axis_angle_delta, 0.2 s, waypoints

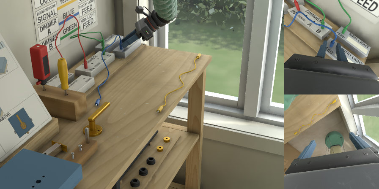R 637 -70 341, 0 0 -100, 0 -100 0, 110. L 997 74 67, 56 60 -57, 73 -69 0, 30. Camera -252 1356 795, 59 -65 -48, -75 -66 -2

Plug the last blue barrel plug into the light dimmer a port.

right position: 0.1 0.0 0.0; rotation: -0.44 -0.90 0.02 0.1
left position: -2.2 -0.6 2.0; rotation: -0.12 -0.02 0.99 4.6
